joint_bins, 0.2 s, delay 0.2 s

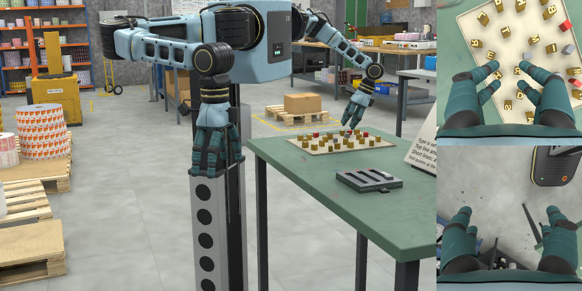R joints 91 147 -103 138 -100 83 82, 150 -481 1071, 0 0 -100, 0 100 0, 112, tips 19 -66 131, 19 66 131, -19 66 131, -19 -66 131. L joints 72 99 -110 97 96 -77 -76, 201 513 956, -40 -15 -90, -33 94 -1, 29, tips 19 23 131, 19 -23 131, -19 -22 131, -19 22 131. Torso joints 857. Base. Camera 627 -1361 1369, -46 85 -25, 88 46 -4

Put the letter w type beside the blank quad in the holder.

128 128 128 128 128 128 128 255 128 128 128 128 128 128 128 128 128 128 128 128 128 112 105 71 165 129 96 67 128 128 128 128 128 128 128 128 128 128 128 128 128 128 128 128
